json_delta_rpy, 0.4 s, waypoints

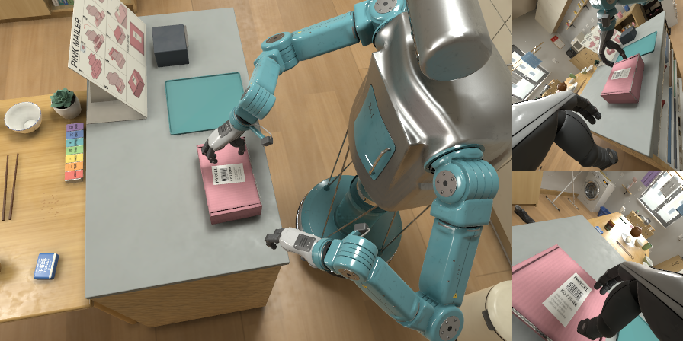R 531 -33 942, -12 -1 -99, 99 6 -12, 60, tips 15 10 124, 21 84 125, 4 84 125. L 424 269 987, 7 -5 -100, -80 60 -8, 60, tips 15 -9 124, 21 -84 125, 4 -84 125. Base. Camera 581 501 1907, -11 -44 -89, -98 17 4

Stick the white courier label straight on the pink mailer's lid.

{"right": {"position": {"x": 3.4, "y": 30.9, "z": -32.1}, "rotation": {"roll": 0.2, "pitch": 2.9, "yaw": 0.0}, "thumb": {"thumb_x": 0.1, "thumb_y": 0.1, "thumb_z": -0.1}, "index": {"index_x": 0.0, "index_y": 0.2, "index_z": 0.0}, "middle": {"middle_x": 0.0, "middle_y": 0.2, "middle_z": 0.0}}, "left": {"rotation": {"roll": -0.1, "pitch": 0.0, "yaw": 0.0}, "thumb": {"thumb_x": 0.0, "thumb_y": 0.2, "thumb_z": 0.0}, "index": {"index_x": 0.0, "index_y": -0.2, "index_z": 0.0}, "middle": {"middle_x": 0.1, "middle_y": -0.7, "middle_z": 0.1}}, "base": {"forward": 0.0, "left": 0.1, "turn_left": 0.0}}
